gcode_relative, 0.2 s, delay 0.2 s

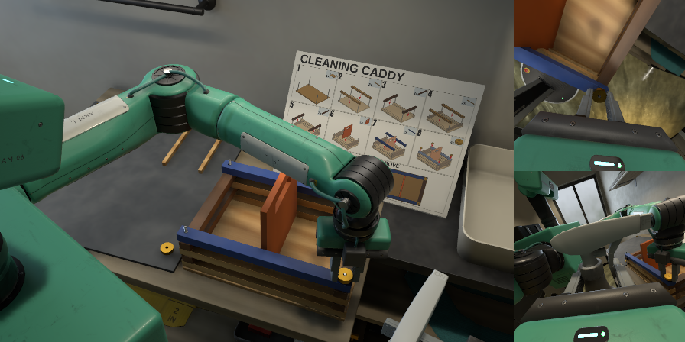R 311 -321 313, -12 99 -1, 98 12 -17, 51. L 494 -176 129, -1 1 -100, 60 -80 -1, 25. Base. Camera 25 -391 818, 56 49 -67, 65 -76 -2

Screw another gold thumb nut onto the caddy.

T1 G91 G1 X0.0 Y0.0 Z0.0 A0.0 B0.0 C0.0 S46.1
T2 G91 G1 X0.0 Y0.0 Z0.0 A0.0 B0.0 C0.0 S42.1
